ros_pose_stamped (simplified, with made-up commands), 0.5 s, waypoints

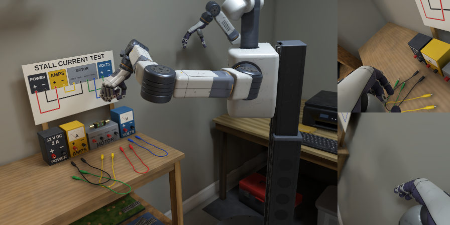R 327 -447 371, 0 0 -100, 100 0 0, 96, tips 15 -12 123, 21 106 124, 4 106 125, -13 107 122, -28 104 102. L 578 203 251, 5 -4 -100, -76 -65 -1, 11, tips 18 -28 106, 18 -65 107, 6 -43 74, -10 -40 66, -21 -39 60. Base. Camera 122 1262 614, 20 -91 -35, -98 -20 -6
right_pose: {position: {x: 0.3273, y: -0.4465, z: 0.3709}, orientation: {x: -0.707, y: -0.707, z: -0.001, w: 0.000}}
right_gripper: {position: 0.0960}
right_thumb: {thumb_x: 0.0149, thumb_y: -0.0120, thumb_z: 0.1231}
right_index: {index_x: 0.0211, index_y: 0.1056, index_z: 0.1242}
right_middle: {middle_x: 0.0039, middle_y: 0.1063, middle_z: 0.1253}
right_ring: {ring_x: -0.0126, ring_y: 0.1067, ring_z: 0.1216}
right_little: {little_x: -0.0281, little_y: 0.1044, little_z: 0.1022}
left_pose: {position: {x: 0.5782, y: 0.2025, z: 0.2513}, orientation: {x: 0.908, y: -0.417, z: 0.029, w: 0.007}}
left_gripper: {position: 0.0108}
left_thumb: {thumb_x: 0.0178, thumb_y: -0.0284, thumb_z: 0.1061}
left_index: {index_x: 0.0177, index_y: -0.0651, index_z: 0.1075}
left_middle: {middle_x: 0.0060, middle_y: -0.0433, middle_z: 0.0742}
left_ring: {ring_x: -0.0099, ring_y: -0.0397, ring_z: 0.0661}
left_little: {little_x: -0.0213, little_y: -0.0392, little_z: 0.0598}
base: {forward: 0.0000, left: 0.0000, turn_left: 0.000}

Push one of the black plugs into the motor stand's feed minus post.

right_pose: {position: {x: 0.3271, y: -0.4461, z: 0.3711}, orientation: {x: -0.707, y: -0.707, z: 0.000, w: 0.000}}
left_pose: {position: {x: 0.5779, y: 0.2029, z: 0.2515}, orientation: {x: 0.908, y: -0.417, z: 0.030, w: 0.007}}
left_gripper: {position: 0.0110}
left_thumb: {thumb_x: 0.0178, thumb_y: -0.0282, thumb_z: 0.1062}
left_index: {index_x: 0.0176, index_y: -0.0652, index_z: 0.1075}
left_middle: {middle_x: 0.0060, middle_y: -0.0438, middle_z: 0.0743}
left_ring: {ring_x: -0.0100, ring_y: -0.0397, ring_z: 0.0661}
left_little: {little_x: -0.0211, little_y: -0.0391, little_z: 0.0594}
base: {forward: 0.0080, left: -0.0067, turn_left: -0.203}
